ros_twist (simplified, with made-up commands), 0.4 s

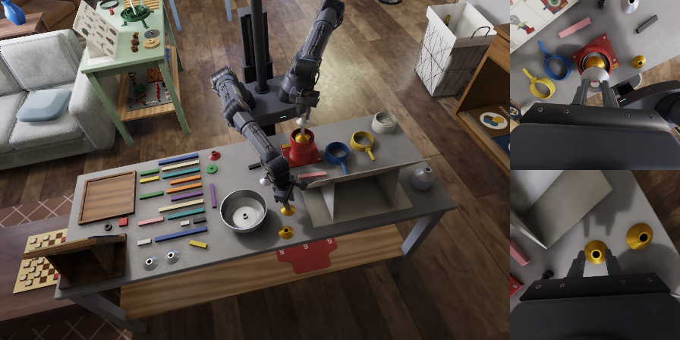R 716 -56 55, 12 17 -98, 82 -58 0, 36. L 438 81 255, 1 0 -100, -58 -82 0, 25. Base. Camera 1372 -247 1151, -62 6 -78, 21 98 -8

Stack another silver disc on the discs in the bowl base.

right_twist: {linear: {x: 0.002, y: -0.002, z: -0.040}, angular: {x: 0.00, y: 0.00, z: 0.00}}
right_gripper: {position: 0.036}
left_twist: {linear: {x: -0.001, y: 0.000, z: -0.051}, angular: {x: 0.00, y: 0.00, z: 0.00}}
left_gripper: {position: 0.000}
cmd_vel: {linear: {x: 0.000, y: 0.000}, angular: {z: 0.000}}
